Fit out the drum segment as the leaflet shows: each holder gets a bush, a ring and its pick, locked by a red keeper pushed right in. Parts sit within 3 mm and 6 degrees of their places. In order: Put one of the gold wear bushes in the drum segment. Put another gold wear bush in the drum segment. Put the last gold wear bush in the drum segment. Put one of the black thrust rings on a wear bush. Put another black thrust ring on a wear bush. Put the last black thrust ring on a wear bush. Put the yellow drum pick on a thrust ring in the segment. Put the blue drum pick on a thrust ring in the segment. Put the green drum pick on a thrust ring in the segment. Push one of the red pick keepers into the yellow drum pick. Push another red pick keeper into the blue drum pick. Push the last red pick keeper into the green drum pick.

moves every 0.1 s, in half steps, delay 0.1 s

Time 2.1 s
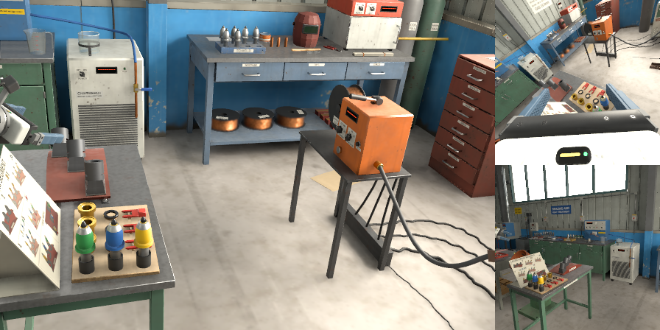C527 R388621520532540586584531455110e395593380

hold
B500500495
B500500484
B500500465
R503500501 B500500445
B500500428
R503500501 B500500414
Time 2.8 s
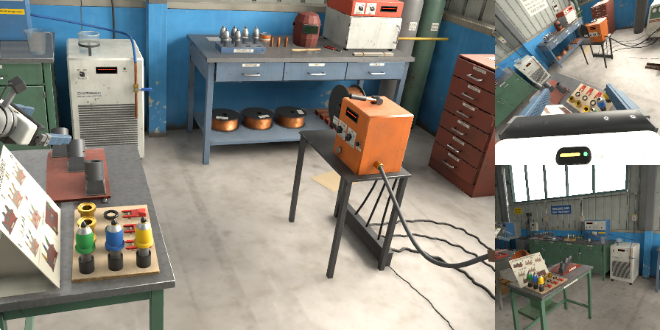C527 R395621520537540584581531450110e394593380

R503500501 B499501403
B499501398
B499501399
B501500406
B499503423
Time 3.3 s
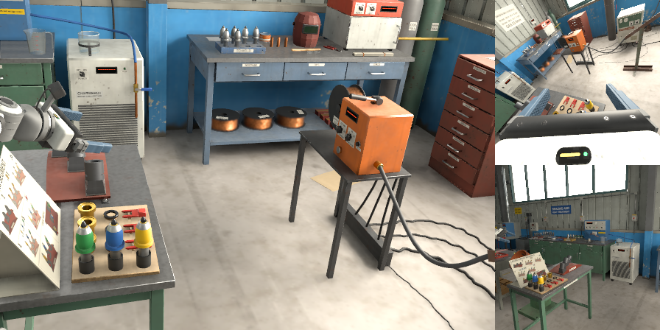C527 R423621514555539574568531433110e390593378

B499503440
B501502460
R504502502 B504502473
B509503475
B517503467
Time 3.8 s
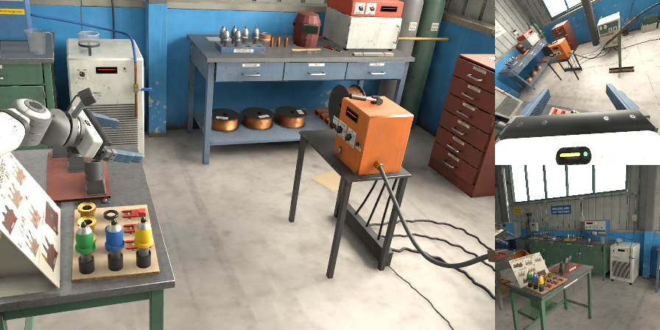C527 R439621508564540565558531424110e388593377

B524502454
B531502438
R501502502 B537500422
R504500500 B543499407
B547497395
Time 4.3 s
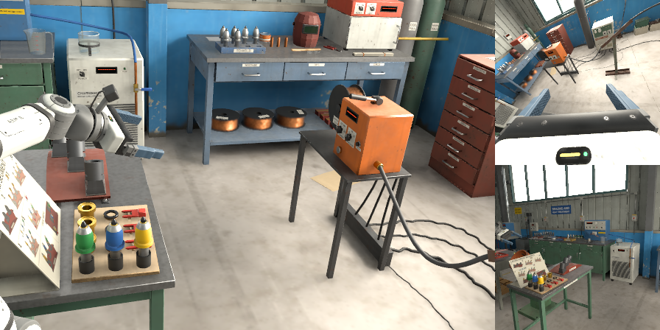C527 R454621514569539560552531420110e393593388

R502500499 B551497386
R499500498500502500500 B555494377
R506502499 B558493373
B559492369
B560491369
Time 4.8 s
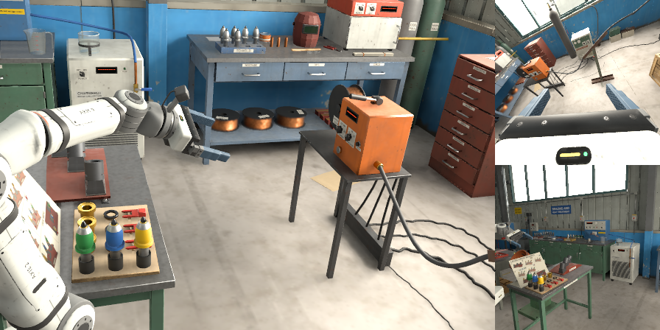C527 R495621517582540542531531410110e405593409

R499498498 B560488372
B556491383
R492498502 B552491392
B552486412
B546488427
